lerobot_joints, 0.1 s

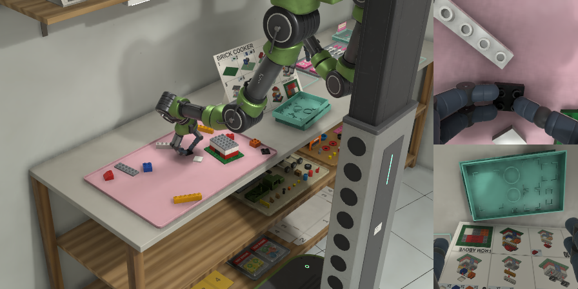R joints 16 6 115 -38 -102 -126, 463 -400 997, 0 0 -100, -9 100 0, 126, tips 0 -75 146, 12 74 147, -12 74 147. L joints 2 19 63 39 -94 72, 552 166 791, -1 -2 -100, -25 -97 2, 14, tips 0 16 130, 12 -15 131, -12 -15 131. Torso joints 701. Base. Camera -833 1528 2034, 57 -63 -53, -74 -68 1
{"right_j1.pos": 16.0, "right_j2.pos": 6.3, "right_j3.pos": 115.2, "right_j4.pos": -37.9, "right_j5.pos": -101.6, "right_j6.pos": -125.8, "right_grip.pos": 100, "right_thumb_x.pos": 0.0, "right_thumb_y.pos": -74.9, "right_thumb_z.pos": 145.6, "right_index_x.pos": 11.5, "right_index_y.pos": 73.7, "right_index_z.pos": 146.7, "right_middle_x.pos": -11.5, "right_middle_y.pos": 73.7, "right_middle_z.pos": 146.7, "left_j1.pos": 2.1, "left_j2.pos": 18.7, "left_j3.pos": 63.2, "left_j4.pos": 39.2, "left_j5.pos": -94.3, "left_j6.pos": 72.3, "left_grip.pos": 11, "left_thumb_x.pos": 0.0, "left_thumb_y.pos": 16.3, "left_thumb_z.pos": 129.6, "left_index_x.pos": 11.5, "left_index_y.pos": -15.2, "left_index_z.pos": 131.0, "left_middle_x.pos": -11.5, "left_middle_y.pos": -15.2, "left_middle_z.pos": 131.1, "t1.pos": 701.2, "forward.pos": 0.0, "left.pos": 0.0, "turn_left.pos": 0.0}

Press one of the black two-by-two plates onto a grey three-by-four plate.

{"right_j1.pos": 16.1, "right_j2.pos": 6.3, "right_j3.pos": 115.3, "right_j4.pos": -37.9, "right_j5.pos": -101.6, "right_j6.pos": -125.8, "right_grip.pos": 100, "right_thumb_x.pos": 0.0, "right_thumb_y.pos": -74.8, "right_thumb_z.pos": 145.6, "right_index_x.pos": 11.5, "right_index_y.pos": 73.6, "right_index_z.pos": 146.7, "right_middle_x.pos": -11.5, "right_middle_y.pos": 73.6, "right_middle_z.pos": 146.7, "left_j1.pos": 1.9, "left_j2.pos": 17.5, "left_j3.pos": 67.8, "left_j4.pos": 39.4, "left_j5.pos": -96.9, "left_j6.pos": 74.7, "left_grip.pos": 0, "left_thumb_x.pos": 0.0, "left_thumb_y.pos": 7.2, "left_thumb_z.pos": 124.1, "left_index_x.pos": 11.5, "left_index_y.pos": -8.4, "left_index_z.pos": 127.4, "left_middle_x.pos": -11.5, "left_middle_y.pos": -7.4, "left_middle_z.pos": 127.5, "t1.pos": 701.2, "forward.pos": 0.2, "left.pos": -0.1, "turn_left.pos": 0.0}
